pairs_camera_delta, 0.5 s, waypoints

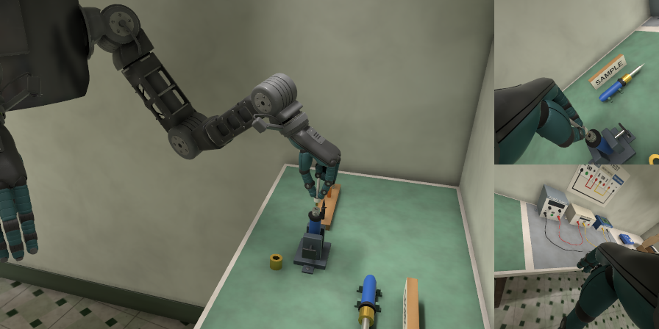R -309 82 626, 0 90 43, 53 37 -76, 96, tips 15 -12 123, 21 106 124, 4 106 125, -13 107 122. L 149 58 965, 3 91 42, -90 -16 40, 0, tips 15 -38 124, 17 -54 125, 7 -45 64, -10 -43 56. Base. Camera 633, 0 -90 -43

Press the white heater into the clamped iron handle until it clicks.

R: position x=+0 y=+0 z=+0 | L: position x=-2 y=+18 z=+11 rotation rx=-0.2 ry=+0.1 rz=-0.1 thumb thumb_x=+1 thumb_y=-7 thumb_z=-3 index index_x=+1 index_y=+8 index_z=-3 middle middle_x=+0 middle_y=+0 middle_z=+0 ring ring_x=+0 ring_y=-1 ring_z=+0 | base forward=+0 left=+0 turn_left=+0.0
